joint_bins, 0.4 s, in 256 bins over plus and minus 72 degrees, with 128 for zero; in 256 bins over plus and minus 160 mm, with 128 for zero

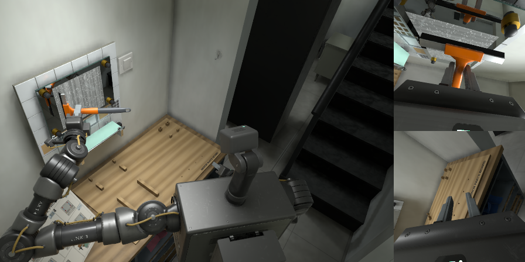R joints 15 26 -67 134 67 -58 -151, 477 -134 134, 88 24 -42, -8 -79 -61, 30. L joints 119 97 -70 138 -54 -21 -146, 459 475 581, 100 -5 0, 0 0 100, 24. Torso joints 768. Base. Camera -393 324 1315, 67 -24 -70, -23 -97 12

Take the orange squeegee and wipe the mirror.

128 128 128 128 128 128 128 71 124 129 121 117 143 130 112 28 128 128 128 128
